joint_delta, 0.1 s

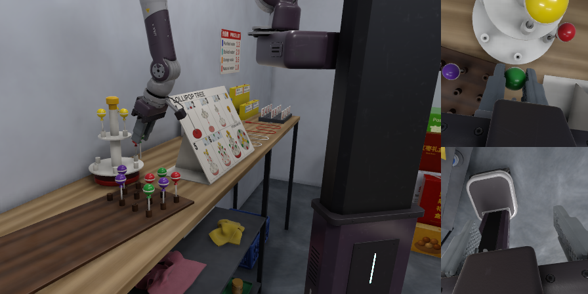R joints 13 26 10 133 0 11 -13, 330 -248 323, 0 0 -100, 0 -100 0, 94. L joints 75 52 35 102 -20 -35 -4, 200 533 152, 29 33 -90, 78 -63 2, 25. Torso joints 982. Base. Camera -768 512 401, 93 -22 -28, -22 -98 3

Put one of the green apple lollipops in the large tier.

R500500500500501500499500 L466526487466512515526475 B500500500
